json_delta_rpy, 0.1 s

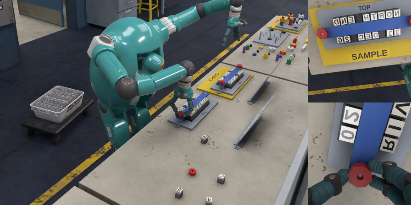R 410 -57 63, -1 -1 -100, 87 49 -2, 22, tips 0 -21 145, 12 18 146, -12 19 146. L 276 517 248, 1 0 -100, 3 -100 0, 126, tips 0 75 145, 12 -74 147, -12 -74 147. Base. Camera 1284 -1199 954, -58 63 -51, 72 70 4

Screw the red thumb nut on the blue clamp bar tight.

{"right": {"position": {"x": -0.1, "y": 0.4, "z": -0.2}, "rotation": {"roll": -0.1, "pitch": -0.2, "yaw": -12.1}, "grip": 0.06}}
